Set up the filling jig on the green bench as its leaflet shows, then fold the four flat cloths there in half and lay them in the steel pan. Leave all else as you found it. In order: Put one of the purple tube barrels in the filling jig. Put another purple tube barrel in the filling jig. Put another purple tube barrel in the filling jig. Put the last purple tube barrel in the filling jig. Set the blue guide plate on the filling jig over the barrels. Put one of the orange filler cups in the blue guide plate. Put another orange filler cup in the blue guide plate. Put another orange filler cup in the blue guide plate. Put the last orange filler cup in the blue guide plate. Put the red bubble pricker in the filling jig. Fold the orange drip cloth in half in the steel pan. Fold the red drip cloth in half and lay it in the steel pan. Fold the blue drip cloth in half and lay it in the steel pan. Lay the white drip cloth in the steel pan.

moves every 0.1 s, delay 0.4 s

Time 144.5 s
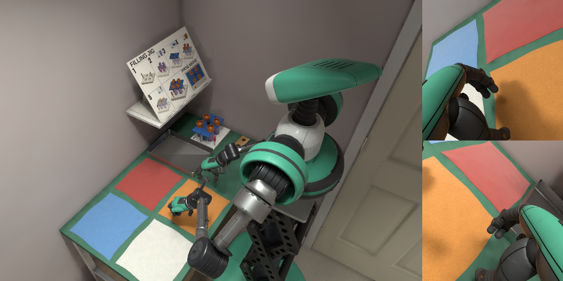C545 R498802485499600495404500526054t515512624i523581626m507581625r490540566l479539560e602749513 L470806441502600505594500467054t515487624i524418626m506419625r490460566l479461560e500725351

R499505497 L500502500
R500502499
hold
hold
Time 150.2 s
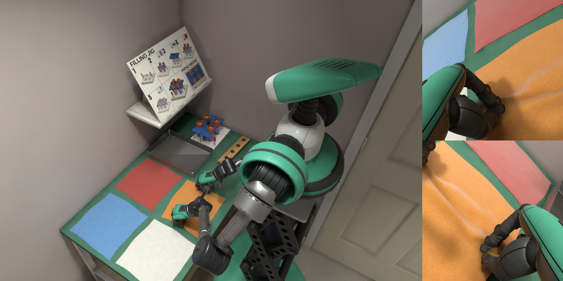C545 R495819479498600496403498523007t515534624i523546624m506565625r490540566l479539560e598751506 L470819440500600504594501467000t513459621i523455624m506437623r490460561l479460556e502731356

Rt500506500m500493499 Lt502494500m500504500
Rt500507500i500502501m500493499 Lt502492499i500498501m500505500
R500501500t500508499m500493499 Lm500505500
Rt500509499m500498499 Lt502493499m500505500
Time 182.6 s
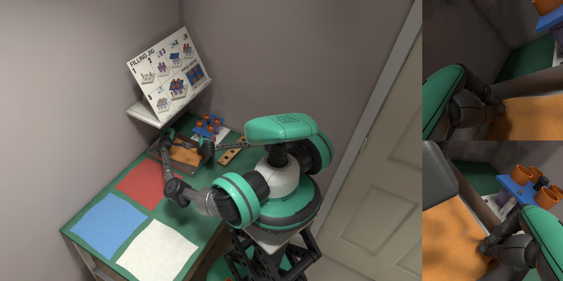C545 R488813543483597520499480598000t515547624i525545624m506557627r490543556l478542551e580776525 L447813566501588547498547412000t513453624i523455624m507442626r490457556l478458551e468769443

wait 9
R499499499t504529486i494490495m499481490 L499499499t505472486i496511495
R498499499t503517492i497497498m499488493r500499502l500499501 L498499498t504484493i499502499m498510495r500501502l500501501
R498500498t501493500i500511502m501500497r500498506l501499503 L497500498t503505499i502490501m499499498r500502506l501502505
R498500498t501483501i500518502m502508498r500496507l501498508 L497500498t502517501i502482502m499493500r500504507l501503506
Rt502484500i500517501m501508498r500498507l500499505 Lt503517501i501481502m500492500r500502507l501502507
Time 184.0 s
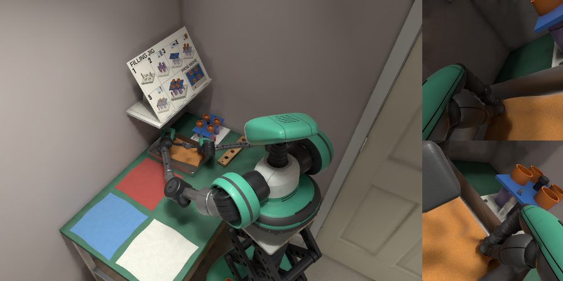C545 R488813543483597520498480598000t515547624i525545624m506557627r490543556l478542551e581776525 L447814566501588547498547412000t513453624i523455624m507442626r490457556l478458551e468769443

Rt501481500i500513500m501508499 Lt502518500i500484501m500493500
Rt500491500i499506500m500503500r500501503l500500502 Lt500507500i499493500m500497500r500499503
Rt499496500r500500502l501499503 Li500498500
Lm500501500
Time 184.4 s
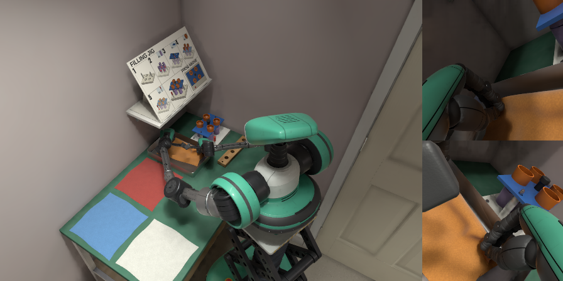C545 R487813542483597520498480598000t514543624i525553625m506560625r490541561l479540554e580776524 L446814565501588547498547412000t513457623i524448624m506439625r490459561l479460555e468769443

Rm500499500 Lt500499500
hold
hold
hold
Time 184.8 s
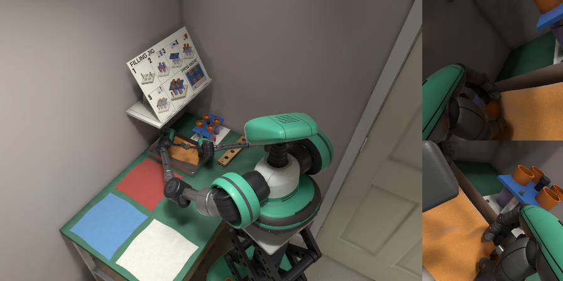C545 R487813542483597520498480598024t515527624i524566625m506567625r490540566l479539559e580776524 L446814565501588547498547412025t515473625i524434626m506433625r490460566l479461559e468769443

R500497499i500501500 L500497499
R499493499 L500493499
R499489498 L499489498
R499487497 L498487497
R497485495 L497485495
R494485491e491493501 L495485491e487493489
R490486484 L491486485
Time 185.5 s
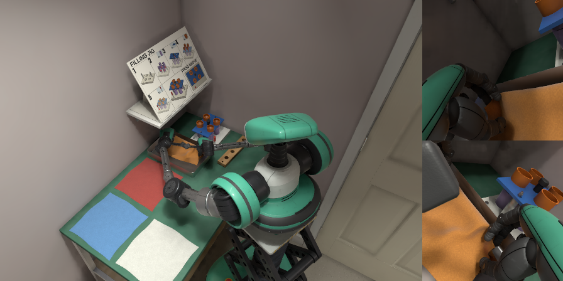C545 R487812542483597520498480598024t515527624i524566625m506566625r490540566l479539560e579776524 L446812565501588547498547412023t515472624i524434626m506434625r490460566l479461559e467769442

R487488479i500499500 L486488479
R484490475500499500500 L484491474
R483491474500498500500 L482491471499499499500
R485493476500496499500 L481493469498496499500
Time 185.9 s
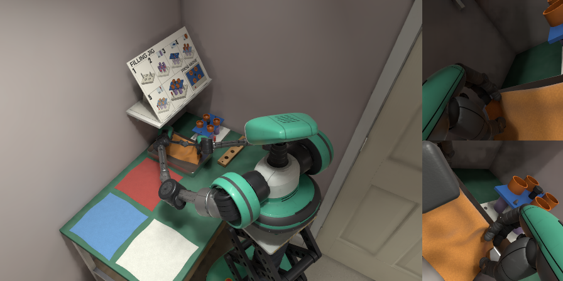C545 R485805539482596520499480598024t515527624i524566625m506566625r490540566l479539560e577774525 L444806562500588547498547412023t515472624i524434626m506434625r490460566l479461559e463767439

R487495480499493499500 L482495469498494500500
R488496483499492499500 L483496469497493500500
R489496485499491499500e494495499 L482496469496492499500
R489496485498490499500e495495501 L482497469496491499500
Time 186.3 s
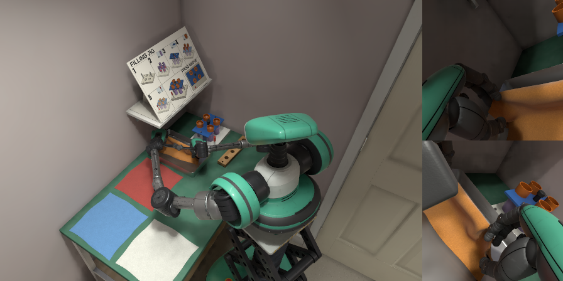C545 R478801528482597519496480598024t515527624i524566625m506566625r490540566l479539560e569773521 L436801550500589546500546411023t515472624i524434626m506434625r490460566l479461559e457766428

R489496486498489499500 L483497469496490499500
R488497490498488499500 L484498469496488499500
R488498493499487499500 L484498468495487498500
R488499494499486499500 L484498468495487498500
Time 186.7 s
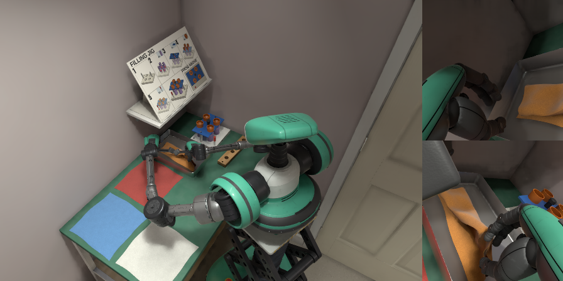C545 R473800521482597516484481597023t515527624i524566625m506566625r490540566l479539560e565772518 L429800536495591542511542410023t515472624i524434626m506434625r490460566l479461559e452764414

R488498495498485498500 L484498469494486498500
R487498496498484498500 L486499469494485498500e498491480
R485499498499484498500 L487499469495485497500
R484499499499484498500 L488500468495485496500
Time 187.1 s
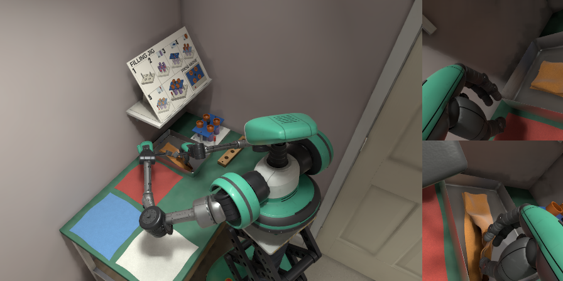C545 R468799516482598510465484592023t515527624i524566625m506566625r490540566l479539560e564770519 L422799521490593535528536411023t515472624i524434626m506434625r490460566l479461559e450762402

R484499498499483498500 L489500469494484496500
R483500499499483498500e496491502 L491501471494484496500
R482501501499483498500e494490501 L493502473495484496500
R482502501499483498500e493491499 L494502474496485496500
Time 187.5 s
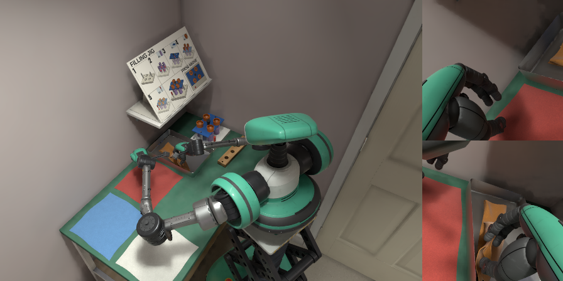C545 R461799514485599504444488582023t515528624i524566625m506566625r490540566l479539560e563769520 L416799507487596525549528417023t515472624i524434626m506434625r490460566l479461559e450758393

R482502501500484498500 L495503475495485496500
R481504502500484498500 L496504477495484495500
R480506502500483498500e485487495 L497505479496484495500
R480506502500484498500e485483495 L497506481497486495500
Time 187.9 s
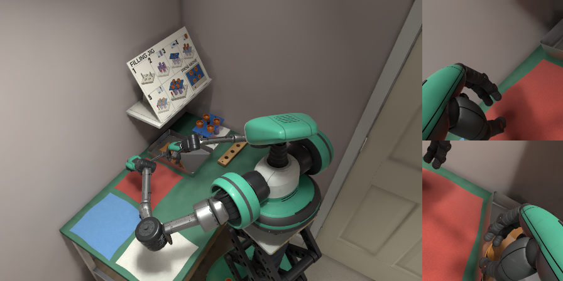C545 R454799514489599499424492565023t515528624i524566625m506566625r490540566l479539560e561765520 L412799494488598516569519430023t515472624i524434626m506434625r490460566l479461559e450755386

R481506502500486498500e484482492 L498507483497487495500
R483507501501489499500e484484490 L498508486497489496500
R485507500501491499500e485487488 L498508488498491497500
R488508500500492499500e486491486 L498508490499493498500
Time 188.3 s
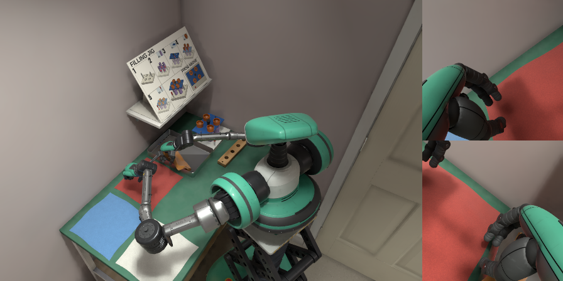C545 R446801514494600497410496544023t515528624i524566625m506566625r490540566l479539560e556760518 L411801484493599508585510448023t515472624i524434626m506434625r490460566l479461559e451753383

R489508499500494499500e487493484 L498507492499494498500
R492506499501496500500e490495488 L498506494499496498500
R495505499501497500500e494498492 L499505496499497499500
Re497499496 L499502498
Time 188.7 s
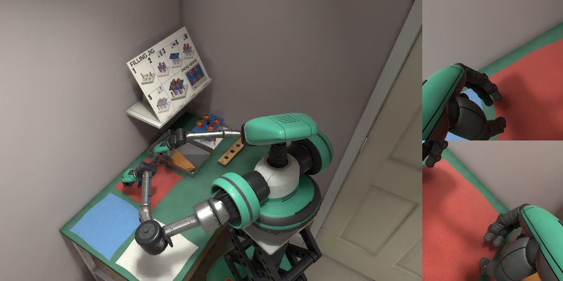C545 R438805515497600497404498528023t515528624i524566625m506566625r490540566l479539560e549753513 L410805478498600505592504461023t515472624i524434626m506434625r490460566l479461559e451753382

hold
hold
L501500500
R500500500
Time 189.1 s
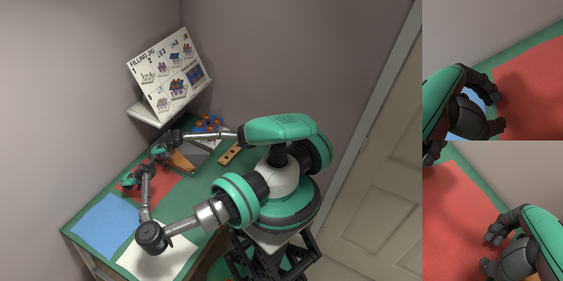C545 R435807514498600497403499522023t515528624i524566625m506566625r490540566l479539560e544751508 L409807475500600504594502467023t515472624i524434626m506434625r490460566l479461559e451754381

hold
Rt500499501i500502501m500499500
Rt500491502i499512502m499493496
Rt500477502i496526502m499482478
Rt501470500i493533498m499480462
Rt501470497i494525497m498486461
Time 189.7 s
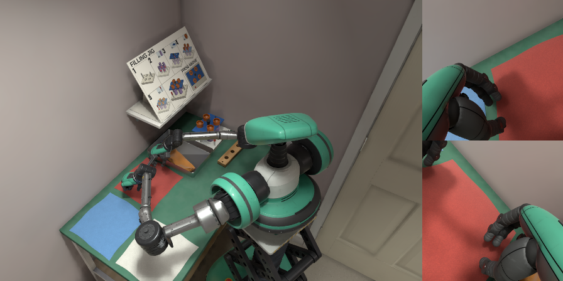C545 R435807515498600497403499522023t515527624i524566625m506566625r490540566l479539560e544751507 L409808475499600503594502467023t515472624i524434626m506434625r490460566l479461559e451754381

Ri494517496m500495476
Ri498507498m501499487
Ri498502499m501500493
hold
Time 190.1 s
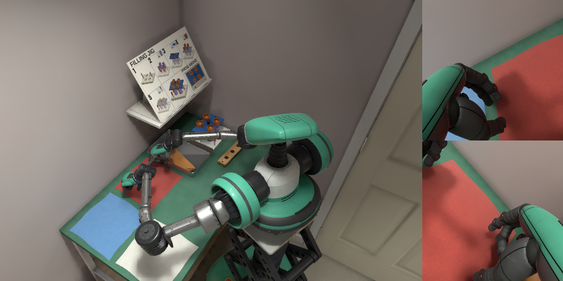C545 R435807514498600497403499522053t515502626i520594627m504546595r490540566l479539560e544751507 L409808475499600503594502467023t515472624i524434626m506434625r490460566l479461559e451754381

Rt500507501i499497501
R502498501499501500500t499513501i499492501
R505497502499502500500t499515501i500487502e506497510
R508496503500503500500t499512500i500486500e509495515
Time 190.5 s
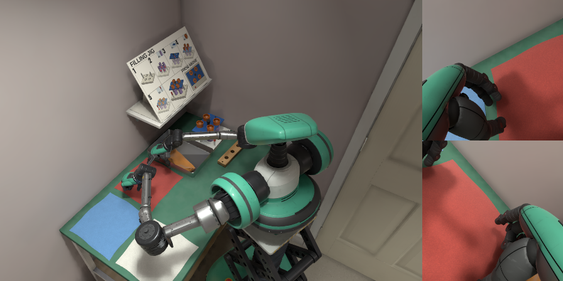C545 R435807514498600497403499522071t516489623i516605624m506544575r490540566l479539560e544751507 L409808475499600503594502467023t515472624i524434626m506434625r490460566l479461559e451754381

R511495504499504500500t500512500i500488500e511496517
R514494505498505500500t500514500i500489500e514497519
R516493506499505500500t500514500i500488500
R519491507499506500500t500510500i500488500
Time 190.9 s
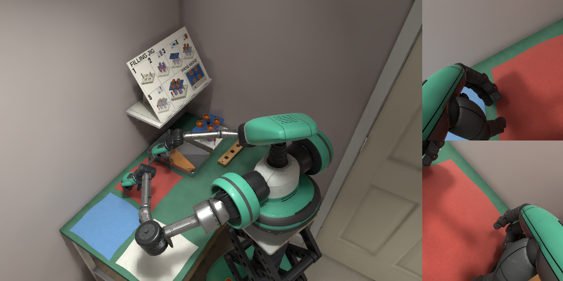C545 R437807515498600497403499524052t515502624i515594626m506543574r490540566l479539560e545750509 L409808475499600503594502467023t515472624i524434626m506434625r490460566l479461559e451754382

R520491507498508500500t500499500i500499500
R519493507498510500500t501508499i501492499m500500499r500501498l500500498
R516495506498512500500t500499500i500497500m501500500r500501500l500500499
R512497505499514500500t500501500i500498500m500500501
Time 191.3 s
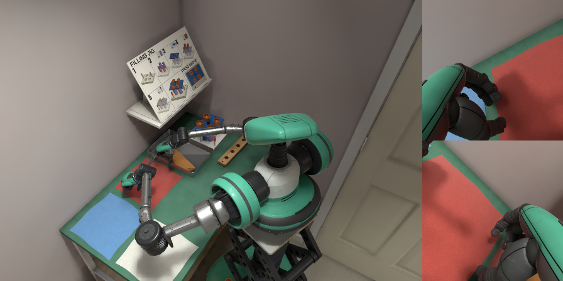C545 R443804517497600496405499532028t515518625i515579626m506543574r490540566l479539560e551749518 L409808475499600504594502467023t515472624i524434626m506434625r490460566l479461559e451754381

R510499503499515500500t501511498i501488498m500500499r500500499l500500499
R509500503499515500500t500501500i500499500m499500500r500499500l500500501
R509500503499515500500t500508498i500491498m500500499r500500499l500501500
R509500503499516501500t499495501i499505501m500500501r500500501l500500501e501497501
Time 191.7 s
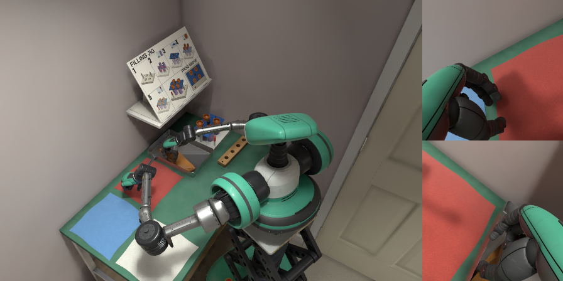C545 R450801520495600494412499547021t515522624i516573625m506543574r490541565l479539559e558748525 L409807475499600504594502467023t515472624i524434626m506434625r490460566l479461559e451754381

R509500503499516501500
R509499504499515500500
R509500503499515500500
R509500503499515501500
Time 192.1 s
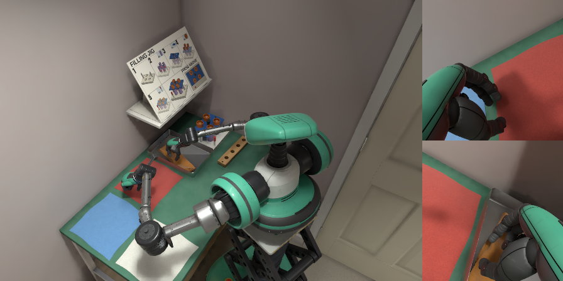C545 R454801522493600493425499566013t515527623i516566624m506543573r490540565l479539559e560749527 L409808475499600503594502467023t515472624i524434626m506434625r490460566l479461559e451754381

R509500503499515501500
R509500503500516500500
R508500502500516500500
R508500503499515501500
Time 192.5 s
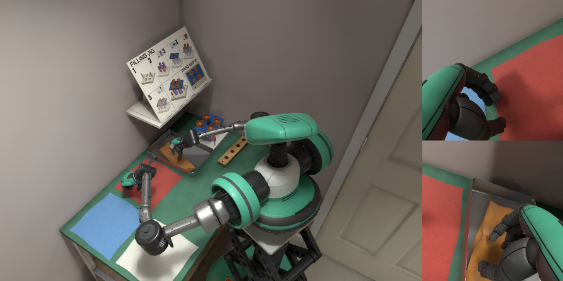C545 R458801524489599494443499582020t515523624i515571625m506543574r490540566l479539559e561749527 L409808475499600503594502467023t515472624i524434626m506434625r490460566l479461559e451754382

R508500503499515501500
R509500503499516500500e496499498
R508501502499516500500e495498497
R506502503500515500500
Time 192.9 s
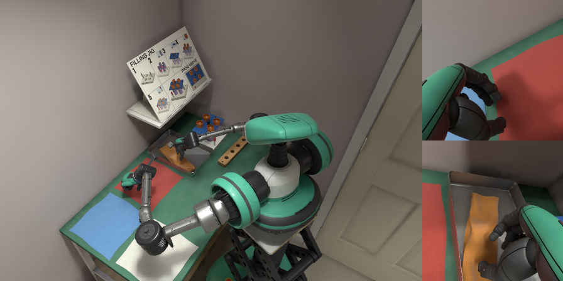C545 R462801525487599496464499593020t515523624i515571625m506543574r490540566l479539559e560750526 L409808475499600503594502467023t515472624i524434626m506434625r490460566l479461559e451754382

R505502503500515500500
R505503502500515500500
R505503502500516500500
R505504502500516500500
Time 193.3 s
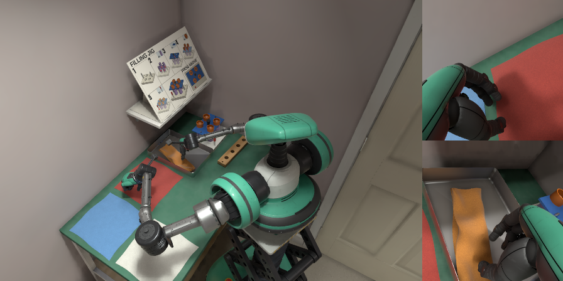C545 R465802526484599498487500599020t515523624i515571625m506543574r490540566l479539559e559750525 L409808475499600503594502467023t515472624i524434626m506434625r490460566l479461559e451754382

R504504502500515500500
R504503502500515500500e490496492
R504503502500515500500e490492493
R504502502501513500500e492495492
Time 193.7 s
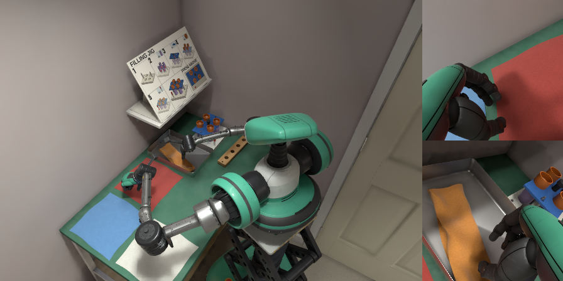C545 R467803528484599502511500599020t515523624i515571625m506543574r490540566l479539559e556752522 L409807475499600503594502467023t515472624i524434626m506434625r490460566l479461559e451754381

R503503502500511500500e494500492
R503505501500509500500
R502508501500506500500
R501508500500504500500
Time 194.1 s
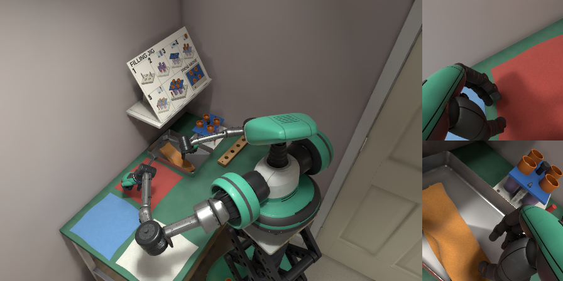C545 R469805529484599506533500594020t515523624i515571625m506543574r490540566l479539559e552751518 L409808475499600503594502467023t515472624i524434626m506434625r490460566l479461559e451754382

R501508500
R501506500
R500505500
hold
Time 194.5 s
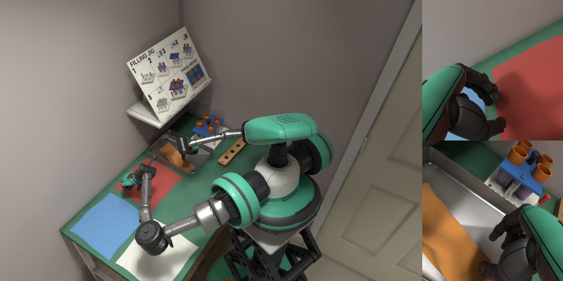C545 R470807530484599507544500590020t515523624i515571625m506543574r490540566l479539559e550752515 L409808475499600503594502467023t515472624i524434626m506434625r490460566l479461559e451754382

hold
hold
R500499500500501500500
R501500500
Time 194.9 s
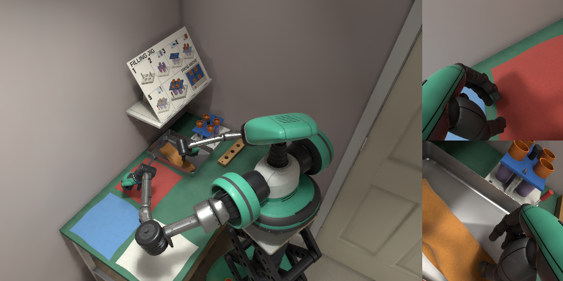C545 R470810530485599508545500589020t515523624i515571625m506543574r490540566l479539559e549753514 L409807475499600503594502467023t515472624i524434626m506434625r490460566l479461559e451754382

R501501500499500501500
R501503500498501501500
R501504500497502502500
R501506500496502503500
R501507500495501502500
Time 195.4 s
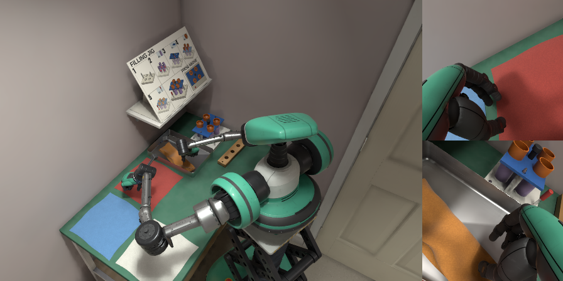C545 R470810530485599508546500589020t515523624i515571625m506543574r490540566l479539559e549753514 L409807475499600503594502467023t515472624i524434626m506434625r490460566l479461559e451754382

R501508499496501502500
R501509499497501502500
R501510500
R501509500
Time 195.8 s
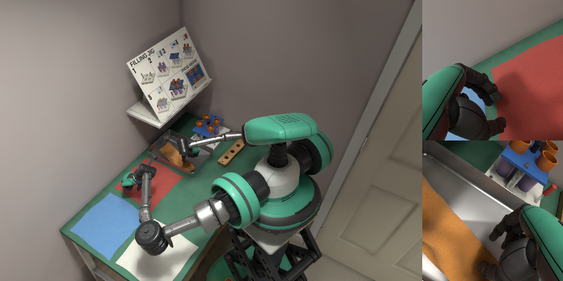C545 R470812530482598504547505588020t515523624i515571625m506543574r490540566l479539559e551754515 L409808475499600503594502467023t515472624i524434626m506434625r490460566l479461559e451754382

R500506499
R500503500
hold
hold
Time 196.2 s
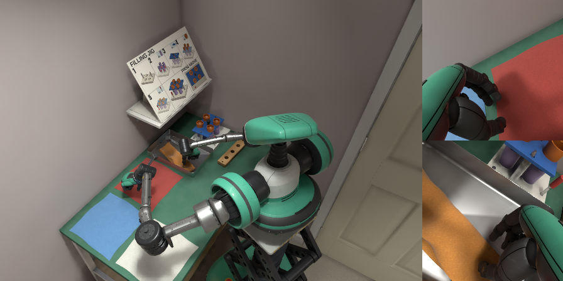C545 R470816529480598499548510587020t515523624i515571625m506543574r490540566l479539559e552757515 L409808475499600503594502467023t515472624i524434626m506434625r490460566l479461559e451754382

Rt501504500i500498500
Rt501506500i500496500
Rt500506500
Rt500505500i500496500
Rt500504500i500496500
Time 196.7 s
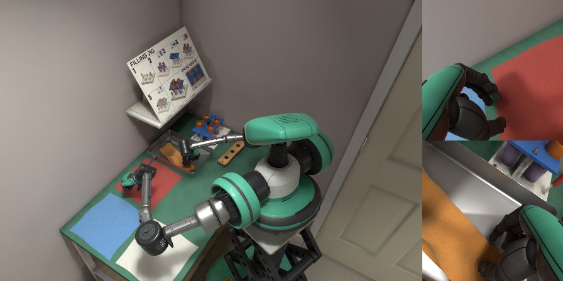C545 R471817529480598500548510587019t515523624i515571625m506543574r490540566l479539559e552757515 L410807475499600504594502467023t515472624i524434626m506434625r490460566l479461559e451754382

Rt500504500i500496500
Rt500504500i500495500
Rt500504500i500495500
Rt500504500i500495500
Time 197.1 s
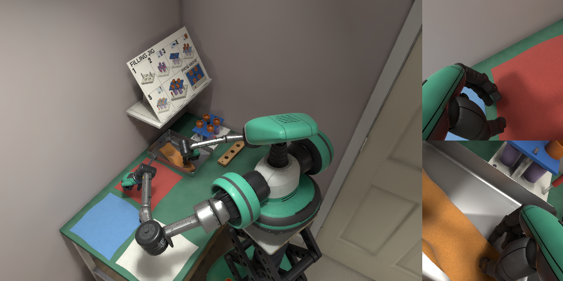C545 R471817530480598500548510587012t515529624i515568625m506543574r490540566l479539559e552757515 L410807475499600503594502467023t515472624i524434626m506434625r490460566l479461559e451754382

Rt499504500i500495500
Rt499505500i500495500
Rt500505500i501494500
R500501499t500506500i501494500
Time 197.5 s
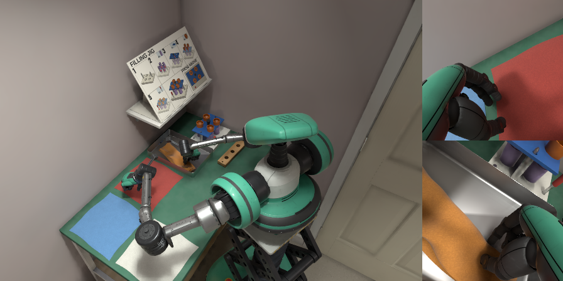C545 R471817530480598500548510587005t515533625i515564625m506543574r490540566l479539559e552757515 L409807475499600504594502467023t515472624i524434626m506434625r490460566l479461559e451754382

Rt500506500i501493500
Rt500508499i501493499
Ri501492498
Rt500506499i501491498
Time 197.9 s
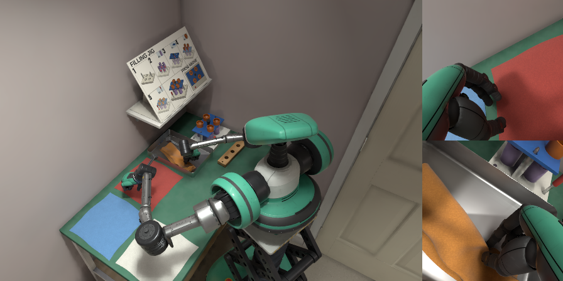C545 R470817529480598500548510587000t515537625i516559626m506543574r490540566l479539559e552757515 L409807475499600504594502467023t515472624i524434626m506434625r490460566l479461559e451754382

Rt500507497m500500499
Rt501512496i502487496m500500497r500500497l501501498
Rt501513495i502487495
Ri502488496m500500497l501500497
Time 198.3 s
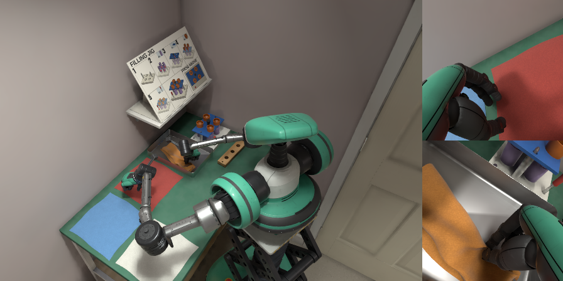C545 R470817529480598500548510587000t515540626i516556627m506543574r490540566l479539559e552757515 L409807475499600504594502467023t515472624i524434626m506434625r490460566l479461559e451754382

Rm500500497r500500497l500500498
Rm500500497l500500498
Rm500500497r500500497l500500498
Rm500500497r500500497l500501498
